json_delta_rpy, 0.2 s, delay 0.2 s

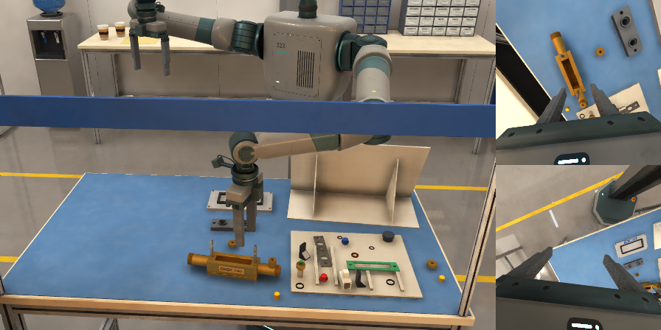R 384 -436 407, 0 0 -100, 0 100 0, 128. L 708 176 125, -1 0 -100, -99 -15 1, 62. Base. Camera 1619 788 889, -74 -49 -45, -55 83 0

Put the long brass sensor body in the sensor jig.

{"left": {"position": {"x": 3.5, "y": -3.8, "z": -13.6}, "rotation": {"roll": 0.0, "pitch": 0.2, "yaw": 1.8}}}
